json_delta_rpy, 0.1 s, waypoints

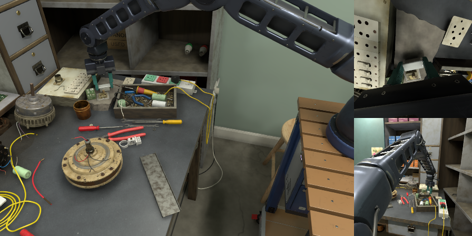R 1079 -196 44, 0 0 -100, -84 -55 0, 50. Camera 519 662 674, 21 -74 -64, -96 -27 0

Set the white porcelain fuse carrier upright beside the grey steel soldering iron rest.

{"arm": {"position": {"x": 0.0, "y": 0.1, "z": 47.5}, "rotation": {"roll": 0.0, "pitch": -0.1, "yaw": 0.2}, "grip": 0.36}}
